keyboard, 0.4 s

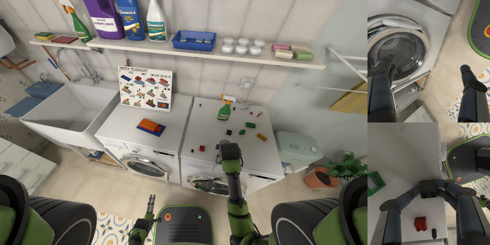R 215 729 309, 0 100 0, -29 0 -96, 26, tips 0 -23 145, 12 20 146, -12 20 146. L -220 1083 96, 0 69 72, 0 72 -69, 126, tips 0 75 145, 12 -74 147, -12 -74 147. Base. Head 0 52. Camera 1595, 0 78 62, 100 0 0

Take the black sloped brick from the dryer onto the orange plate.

R> r7 x16 thumb 0 3 -2 index 0 -4 -1 middle 0 -3 -1
